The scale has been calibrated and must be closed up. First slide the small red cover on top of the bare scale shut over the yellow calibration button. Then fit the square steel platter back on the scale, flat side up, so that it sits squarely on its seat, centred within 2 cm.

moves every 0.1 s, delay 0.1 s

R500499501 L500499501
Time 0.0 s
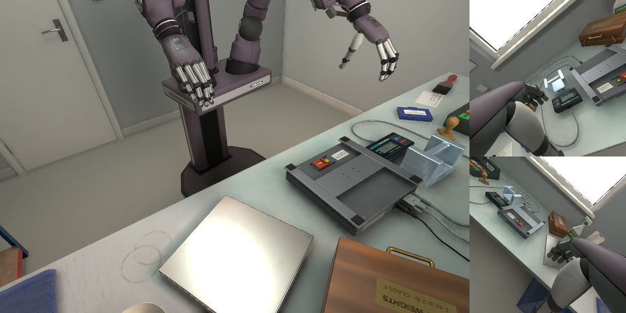C539 R465578424500600500564500424114t515476637i521609641m504609641r487610636l472611618e408492520 L591582454500600500436500577114t515524637i521391641m504391640r487390636l472389618e540498556

R499501495501502499500 L497500495499499499500
R498504486502506497500 L492502485498499498500
R497508471504511495500 L485505470497497497500
R497511456506516493500 L478508456496496495500
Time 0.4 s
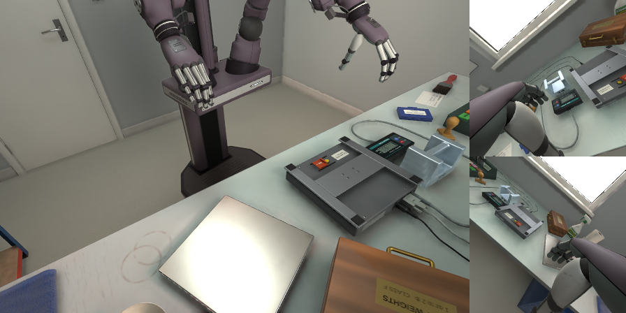C539 R465578421502600502562500421114t515476637i521609641m504609641r487610636l472611618e408492519 L589583451501600499435502576114t515524637i521391641m504391640r487390636l472389618e539498555

R496513445508519492500 L474510446495495494500
R495515440509520491500 L471510441494495493500
R494514439508521490500 L471510440494495493500
R495514439508521490500 L470510441494495493500
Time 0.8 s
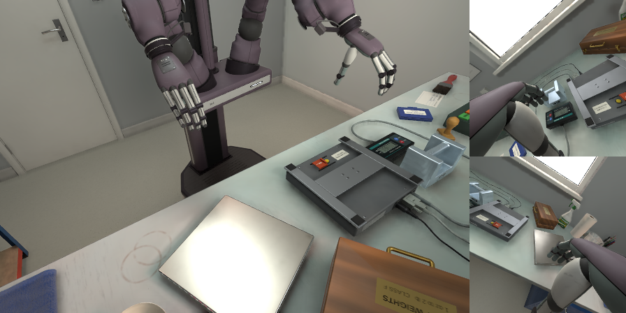C539 R464583404512599510544503410114t515476637i521609641m504609641r487610636l472611618e413493503 L581586433508600494431510572114t515524637i521391641m504391640r487390636l472389618e531502542

R495513438508522490500 L471512442494495494500
R496514437508521491500 L471514442494495494500
R495514437508522491500 L472517443493495493500
R495515437508521491500 L471520444493495493500
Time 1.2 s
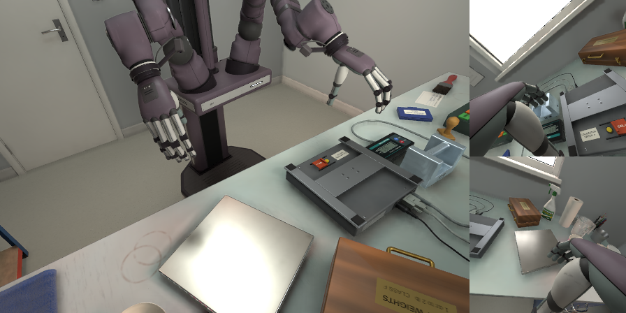C539 R463587385525596514524508403114t515476637i521609641m504609641r487610636l472611618e419498485 L573590415514598489428518567114t515524637i521391641m504391640r487390636l472389618e520511526

R494516437507521490500 L472524446493495493500
R495517437507521490500 L473528448494495493500
R495518439507521491500 L476533454494495494500
R495519443507520492500 L479537460494495494500
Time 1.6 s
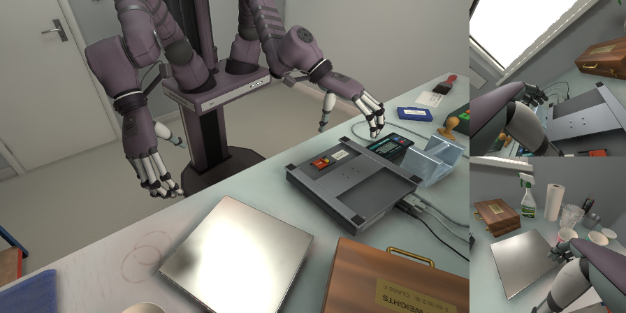C539 R461593363539591515501516401114t515476637i521609641m504609641r487610636l472611618e424508467 L563597396522596483426528561114t515524637i521391641m504391640r487390636l472389618e510527511

R496517453506517493500 L483535470495496495500
R497514465504513494500 L488529479496497496500
R498509479503508496500 L493518489497498497500
R499504490 L497509496
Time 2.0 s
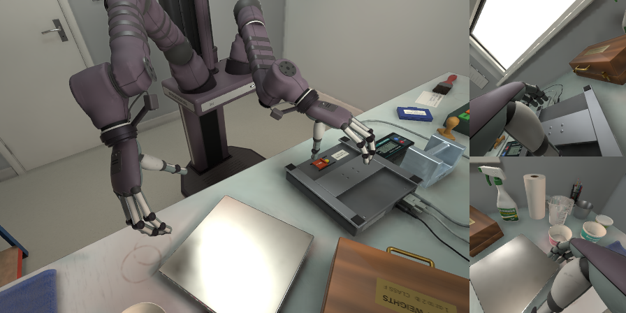C539 R460599346550586513483525405114t515476637i521609641m504609641r487610636l472611618e428521454 L557609384529593479425536556114t515524637i521391641m504391640r487390636l472389618e506545502

hold
hold
L500499502
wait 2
R500498502
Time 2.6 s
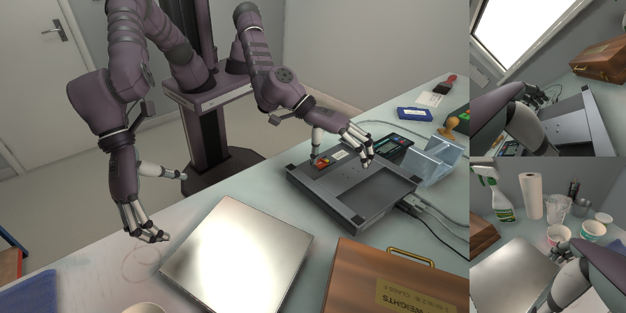C539 R460600343552584513480526406114t515476637i521609641m504609641r487610636l472611618e429524451 L556612382531593478425538554114t515524637i521391641m504391640r487390636l472389618e505549501

R500497503 L500498503
L500497504
hold
hold
hold
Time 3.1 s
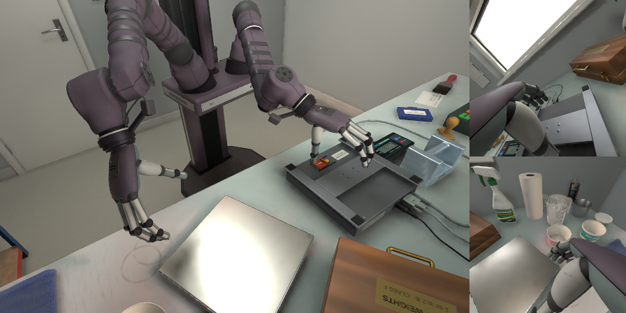C539 R460600343552585513480526406114t515476637i521609641m504609641r487610636l472611618e429523451 L556611383531593478425538554114t515524637i521391641m504391640r487390636l472389618e504548501

R500499498500502499500 L501507503
R500501495501505498500 L501514504
R500503490503508497500 L501518505e502506498
R500505486504510496500 L502514505e503504498
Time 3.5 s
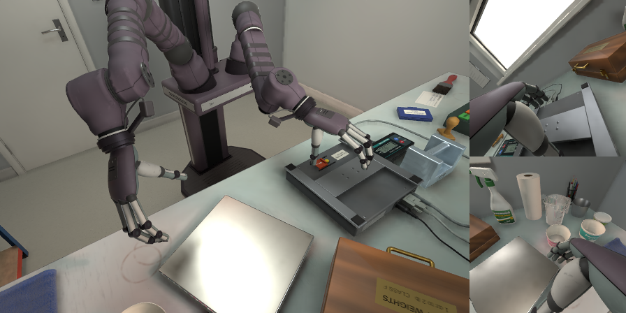C539 R460600342553584512478527406114t515476637i521609641m504609641r487610636l472611618e429524451 L557614383531593478425538554114t515524637i521391641m504391640r487390636l472389618e504548501

R500506483505512495500 L507508507e504500499
R500507482505512494500 L513503510e502496501
R500508482505512494500 L517500513
R500508483504512494500 L518499514
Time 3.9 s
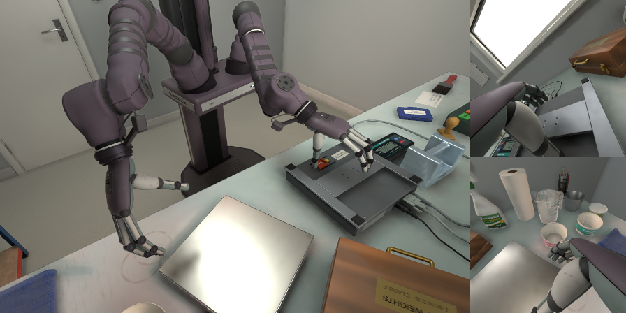C539 R460602336560580509468534412114t515476637i521609641m504609641r487610636l472611618e432530447 L559617385531593478425538554114t516525637i521391641m504391640r487390636l472389618e505548501

R500508484504512495500 L517499513
R499507486504511495500 L514499511
R499505489503509496500 L510499508t498499500
R499504492502507497500 L507499506t496499500
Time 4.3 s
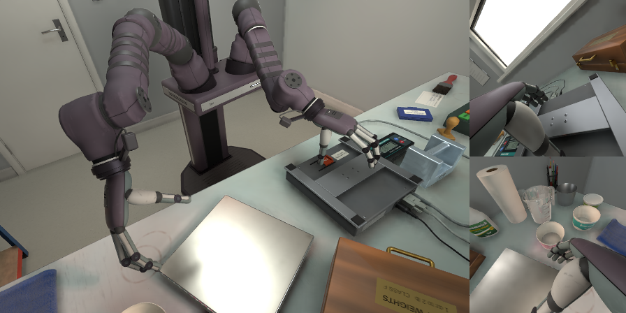C539 R460605330565576505459541419114t515476637i521609641m504609641r487610636l472611618e434538442 L564617388530593478425538554114t519526637i521391641m504391640r487390636l472389618e505545502

hold
Lt492497501
Lt491497501
R500499502 Lt490496501
Lt489496501
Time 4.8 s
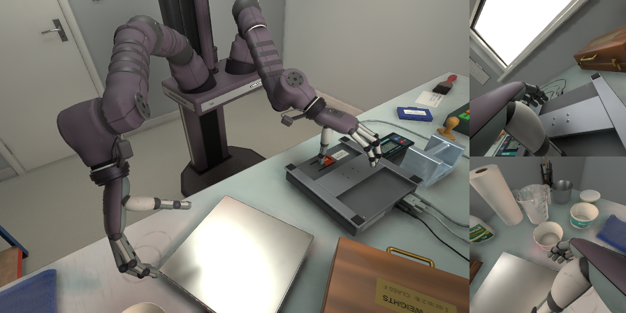C539 R460606327567574503456543421114t515476637i521609641m504609641r487610636l472611618e435542440 L565617389530593478425538554114t520527637i521391641m504391640r487390636l472389618e505544502

Lt489496501
L499498501500499501500t488496501
R500499502 L493494497499497504500
R500500502 L482488492496495508500t489496501
R500501502 L468483489494492512500
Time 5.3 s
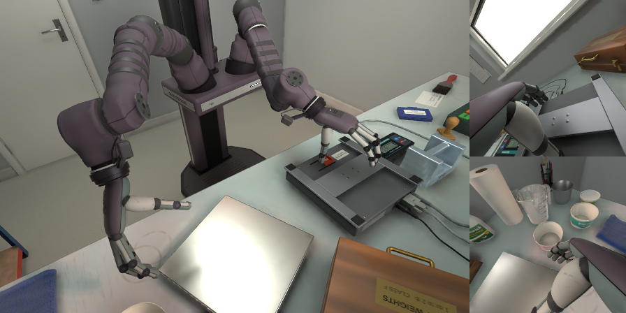C539 R460606327567574503456543421114t515476637i521609641m504609641r487610636l472611618e435542440 L564616388529593478423536552114t513524637i521391641m504391640r487390636l472389618e506544502

R500502502 L456480489492490515500t504501500
R500503502 L451482494491488517500t507503500
R500503502 L452485499491488518500t507503500
R500502502 L452487503491488519500
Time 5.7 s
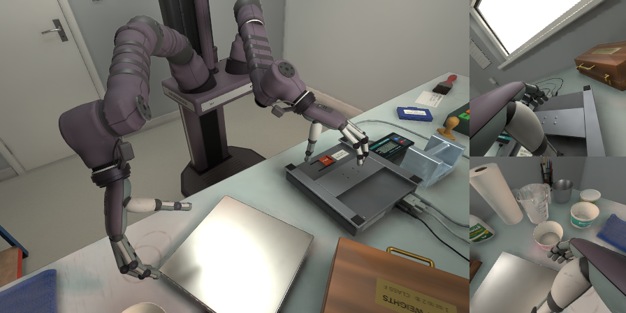C539 R460607327567574503456543421114t515476637i521609641m504609641r487610636l472611618e435542440 L553612385519595474414529543114t510522638i521391641m504391640r487390636l472389618e505544503

R500502502 L453488504491488519500
R500502502 L454489504491487519500
R500503502 L454488502491487518500
R500502502 L455489501492487518500
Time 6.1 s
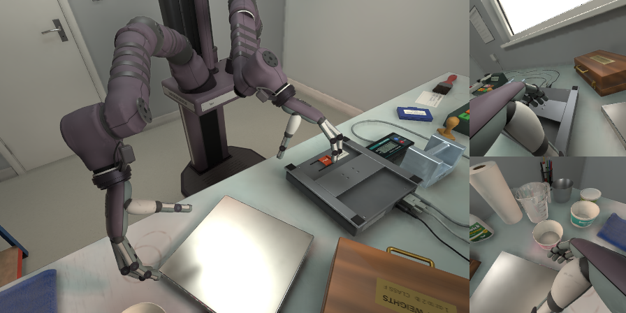C539 R460609328567574503456543421114t515476637i521609641m504609641r487610636l472611618e435543440 L534607385500593464404510526114t515524637i521391641m504391640r487390636l472389618e501539505

R500502502 L455488499491488518500
R500502502 L457488498491488518500
R500502502 L458488497491488518500
R500502502 L458489495491488518500
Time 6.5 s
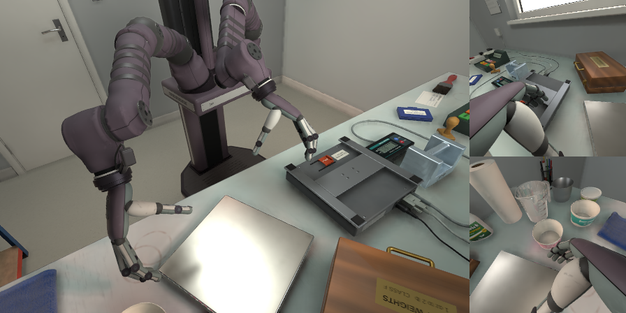C539 R460610328567574503456543421114t515476637i521609641m504609641r487610636l472611618e435543440 L519604384487588454401491511114t515524637i521391641m504391640r487390636l472389618e497537507

R500502502 L459490494491488518500
R500503502 L459490493491488518500
R500503502 L460490492491488518500
R500502502 L461491491491488519500
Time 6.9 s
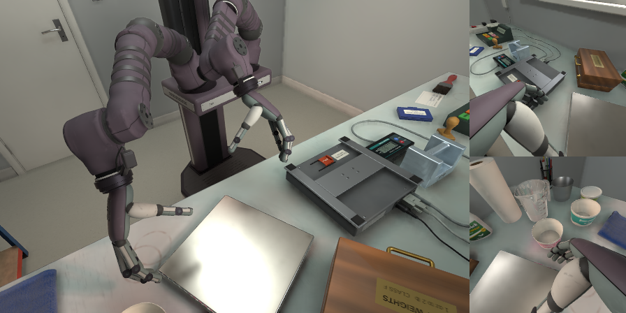C539 R460611328567574503456543421114t515476637i521609641m504609641r487610636l472611618e435543440 L504600381477579443404471499114t515524637i521391641m504391640r487390636l472389618e493537507

R500502502 L462492491491488519500
R500502502 L463493491491487519500
R500503502 L464498492491487518500
R500502502 L467507493491488518500
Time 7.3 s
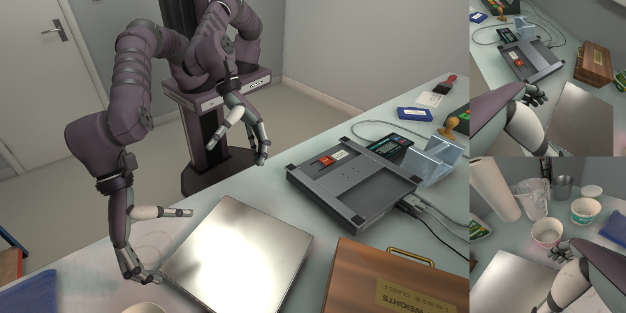C539 R459612328567574503456543421114t515476637i521609641m504609641r487610636l472611618e435544440 L492597378470568433412453490114t515524637i521391641m504391640r487390636l472389618e490540506

R501502502 L475518495491488518500
R501502502 L487529498491488518500
L496533501492489516500
R500501502 L502530503493491513500e493503501
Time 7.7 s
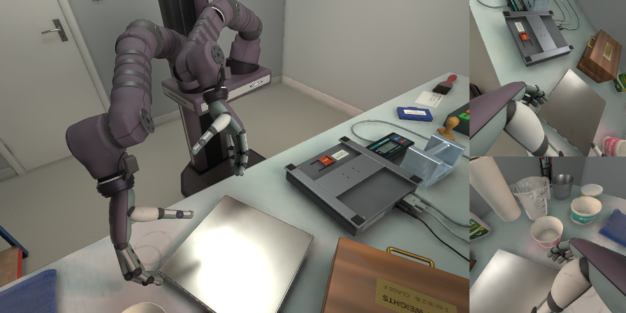C539 R460614328567574503456543421114t515476637i521609641m504609641r487610636l472611618e435544440 L481601374468553421429432484114t515524637i521391641m504391640r487390636l472389618e487542506

L504520504495494509500e493503501
hold
hold
hold
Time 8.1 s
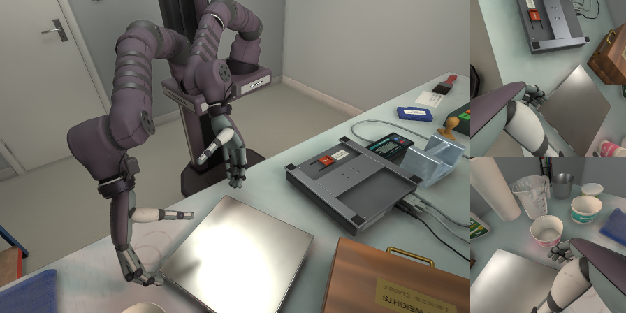C539 R459614328567574503456543421114t515476637i521609641m504609641r487610636l472611618e435544440 L482609374469543415439422483114t515524637i521391641m504391640r487390636l472389618e484542507

hold
L505497502502502497500
L510496503503504494500
L518494504505507489500
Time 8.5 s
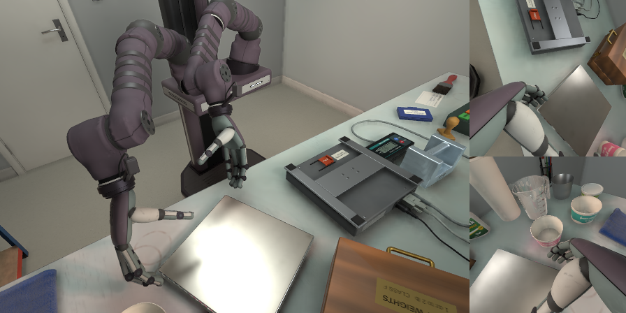C539 R459614328567574503456543421114t515476637i521609641m504609641r487610636l472611618e435544440 L483609374469545416438423482114t515524637i521391641m504391640r487390636l472389618e484542507

L523492506507510486500
L528492507508512483500
L530492507509512482500
L530493507509513482500
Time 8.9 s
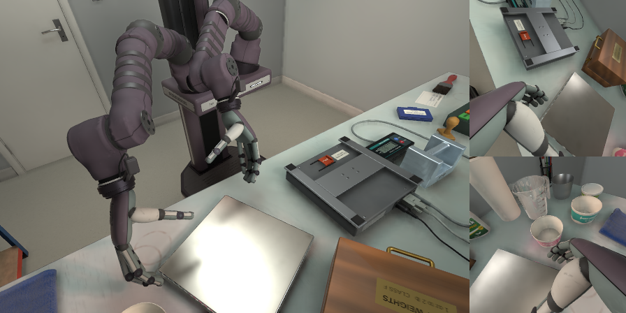C539 R460614328567574503456543421114t515476637i521609641m504609641r487610636l472611618e435544440 L490607376468556424425436485114t515524637i521391641m504391640r487390636l472389618e488541507

L529493506509512482500
L530494507509512482500
L530494507509512482500
L532495507509513482500
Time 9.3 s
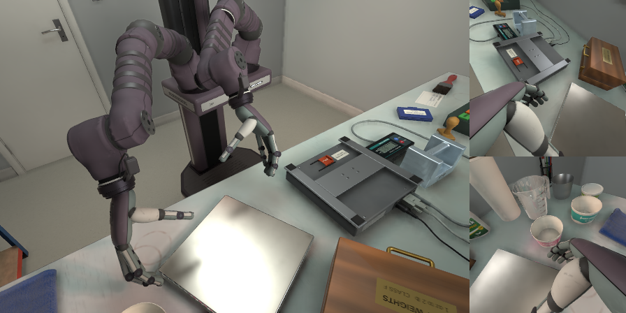C539 R459614328567574503456543421114t515476637i521609641m504609641r487610636l472611618e435544440 L500606378471570435411455491114t515524637i521391641m504391640r487390636l472389618e491542506

L533495507508513482500
L533496507508513482500
L532497507508512482500
L533498506509512482500
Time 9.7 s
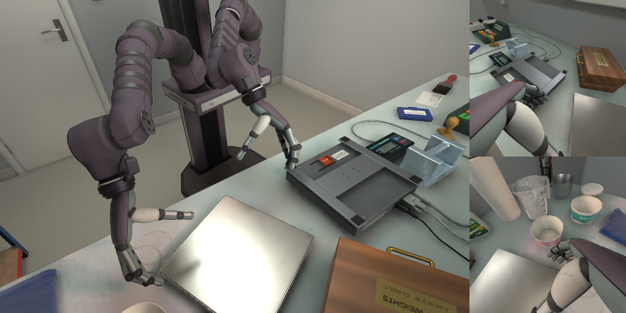C539 R460614328567574503456543421114t515476637i521609641m504609641r487610636l472611618e435544440 L512606380478581446403475502114t515524637i521391641m504391640r487390636l472389618e494541505

L534499505509512482500
L536499504509512482500
L535499503508512482500
L536499502508512482500
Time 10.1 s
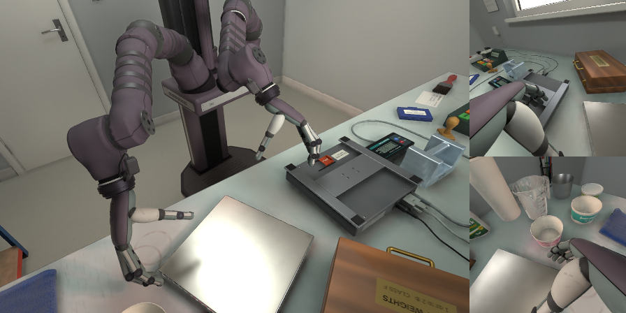C539 R460614328567574503456543421114t515476637i521609641m504609641r487610636l472611618e435544440 L524606382489590457401495514114t515524637i521391641m504391640r487390636l472389618e497543504

L537500500508513481500
L538500499509513481500
L538501499509513482500
L539503500509512482500
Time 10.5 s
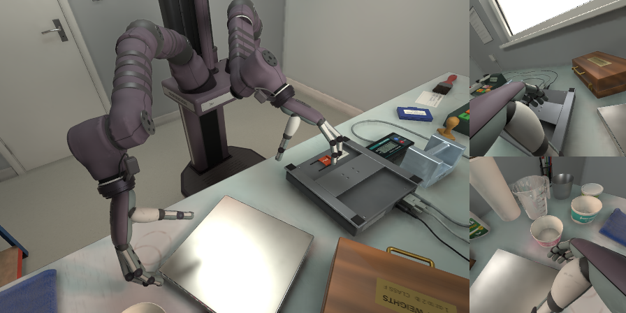C539 R459614328567574503456543421114t515476637i521609641m504609641r487610636l472611618e435544440 L537607381504594467406514530114t515524637i521391641m504391640r487390636l472389618e500545502

L540505502508512482500
L540511507508512482500
L540516512508512482500
L533518515507511485500
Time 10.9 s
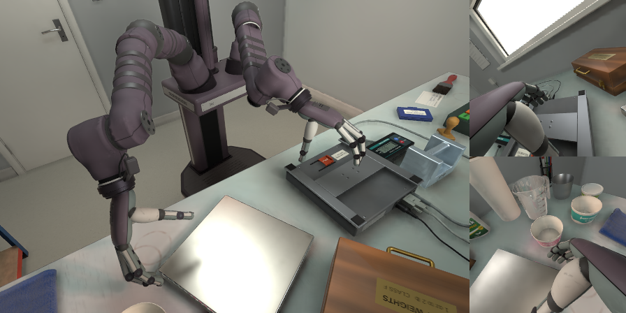C539 R460614328567574503456543421114t515476637i521609641m504609641r487610636l472611618e435544440 L551609382520595475415529545114t515524637i521391641m504391640r487390636l472389618e504548501

L525518515505508488500
L517516513503505493500
L512515510
L511510509
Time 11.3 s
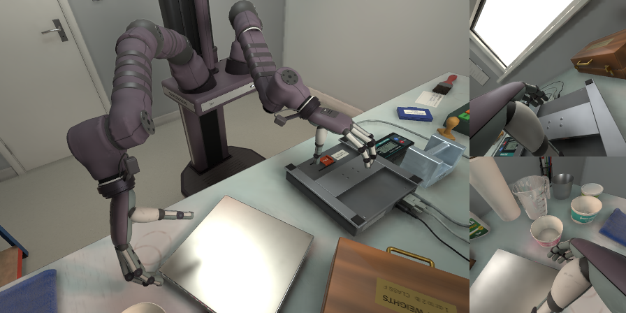C539 R459614328567574503456543421114t515476637i521609641m504609641r487610636l472611618e434544440 L560615386529593478424537554114t515524637i521391641m504391640r487390636l472389618e502547502

L511505509
L511501509
L511499510e504496500
L511499509e505496501
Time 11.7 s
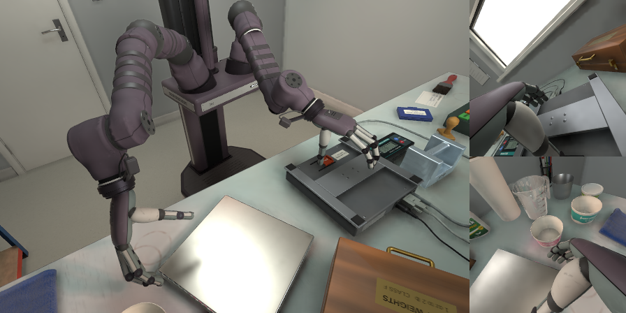C539 R459614328567574503456543421114t515476637i521609641m504609641r487610636l472611618e435544440 L564618388530593478425537554114t517525637i521391641m504391640r487390636l472389618e501547502

L510499508
L508500507t493498501
L507500506t490497501
Lt488495501
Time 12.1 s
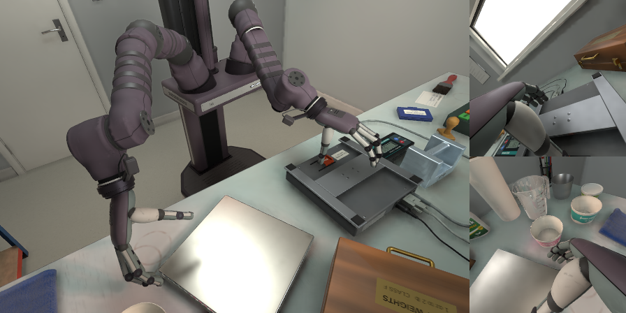C539 R459614328567574503456543421114t515476637i521609641m504609641r487610636l472611618e434544440 L565617389530593477424537554114t523528636i521391641m504391640r487390636l472389618e502546502

R500498502 Lt486495502
Lt485494502
Lt484494502
Lt483493501
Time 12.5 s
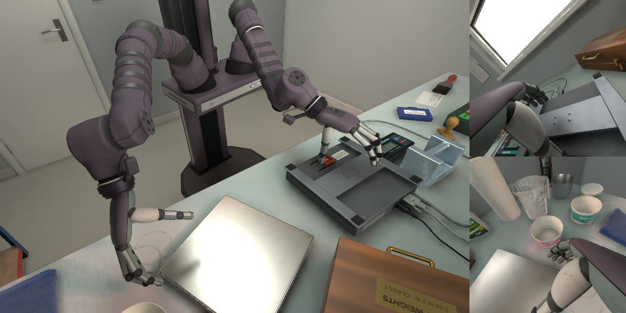C539 R459614328567574503456543421114t515476637i521609641m504609641r487610636l472611618e435544440 L565617389529593477424537553114t522527636i521391641m504391640r487390636l472389618e502545502

Lt483493501
L507502505t482493501
L509503506t481493501
L510504508t483493501
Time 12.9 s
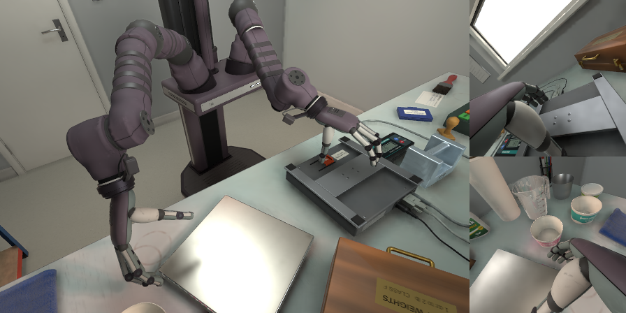C539 R459614328567574503456543421114t515476637i521609641m504609641r487610636l472611618e435544440 L565617389529593477424537553114t520526637i521391641m504391640r487390636l472389618e502545502

L511505508t482492501
L511505508t480491501
hold
hold
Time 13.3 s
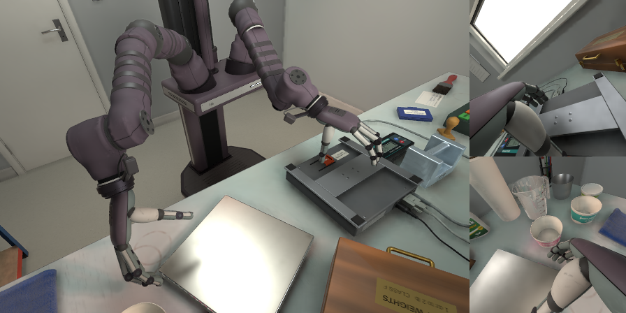C539 R459614328567574503456543421114t515476637i521609641m504609641r487610636l472611618e434544440 L566617390528593477423536553114t521527637i521391641m504391640r487390636l472389618e502545502

Lt480491501
hold
hold
L504497503500500499500t480491501
L497489499498497503500t481490502
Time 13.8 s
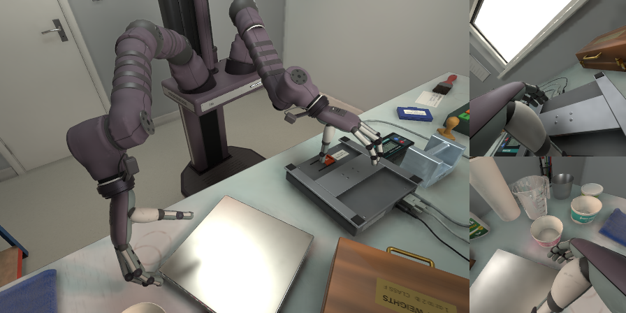C539 R459614328567574503456543421114t515476637i521609641m504609641r487610636l472611618e435544440 L566617390528593477423536553114t521526637i521391641m504391640r487390636l472389618e502544503

L484480495496494508500
L471473493493492512500t484492501
R500498502 L455476493492491516500t507504499
R499499502500500500500 L451482496491489517500t512507499
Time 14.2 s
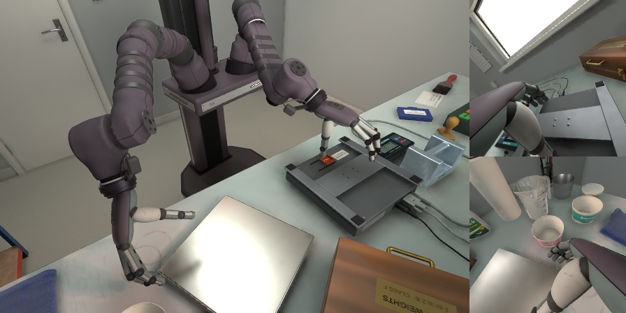C539 R460614328567574503456542421114t515476637i521609641m504609641r487610636l472611618e435544440 L560611388520595474415530544111t502517639i521391641m504391640r487390636l472389618e504542503

R499499502 L450488498491488518500t512507499
L452490499491488518500
R501499502 L454491501491487518500
L455492501492487519500
